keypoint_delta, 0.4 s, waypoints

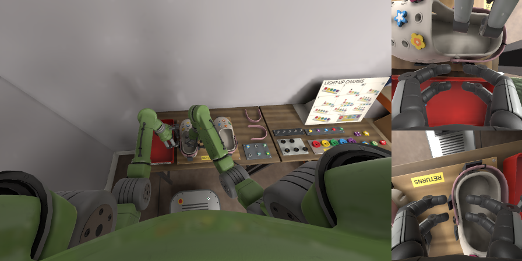R 6 708 311, -3 99 -15, -100 -2 8, 30, tips 19 -23 130, 18 23 130, -18 23 131, -18 -23 130. L -120 707 334, 38 92 -3, 10 -7 -99, 19, tips 19 18 131, 18 -18 130, -18 -18 131, -18 18 131. Base. Head -5 60. Camera 780, 0 87 50, 100 0 0

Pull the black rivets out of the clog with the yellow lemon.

R523480505456496476487495510t500505500i500495500m500495500r500504500 L500500500501499495500500504t500500500i500500500m500500500r500500500 B500500500 E501500
